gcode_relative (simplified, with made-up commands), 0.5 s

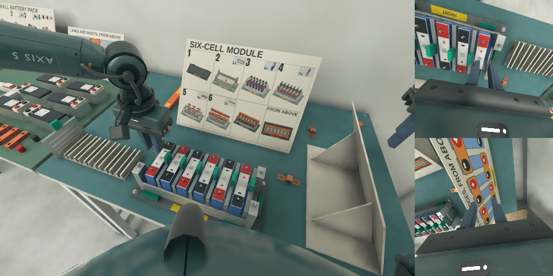R 302 -401 232, 0 0 -100, -49 -87 0, 33. L 416 103 142, 1 -1 -100, 42 91 0, 19. Base. Head -5 47. Camera 108 -7 492, 68 -6 -73, -8 -100 0

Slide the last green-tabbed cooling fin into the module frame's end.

T2 G91 G1 X48.4 Y104.3 Z1.6 A-0.3 B0.0 C0.0 S26.5
